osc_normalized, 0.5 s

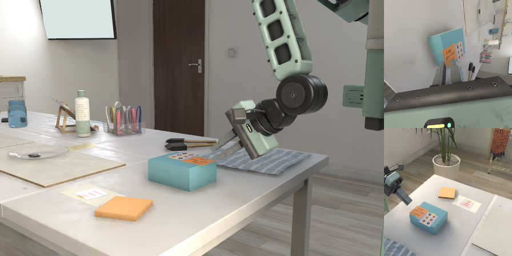R 443 219 84, 78 18 -59, 58 13 80, 12. Camera -137 757 270, 77 -61 -17, -62 -78 0

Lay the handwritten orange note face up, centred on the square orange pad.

[0.006, -0.004, -0.022, 0.014, -0.046, -0.006, 0.78]
